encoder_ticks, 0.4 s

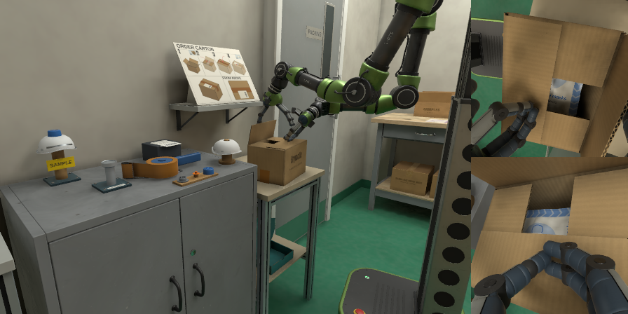R joints -14 -2 91 66 -59 63, 549 13 184, 56 37 -74, 17 -93 -33, 0, tips 0 -7 144, 12 2 146, -12 1 144. L joints -17 18 91 -10 -78 -163, 592 75 250, -12 0 -99, 99 0 -12, 126, tips 0 85 140, 12 -83 141, -12 -83 141. Torso joints 784. Base. Camera 92 1275 436, 49 -83 -25, -86 -51 -1
1893,2022,3087,2801,1382,2770,0,0,-7,144,12,2,146,-12,1,144,1850,2255,3087,1938,1165,193,126,0,85,140,12,-83,141,-12,-83,141,784,0,0,2048

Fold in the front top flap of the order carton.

1893,2022,3080,2804,1383,2763,0,0,-6,143,12,2,145,-12,5,146,1844,2220,3113,1943,1136,197,126,0,82,141,12,-82,141,-12,-83,141,784,0,0,2048
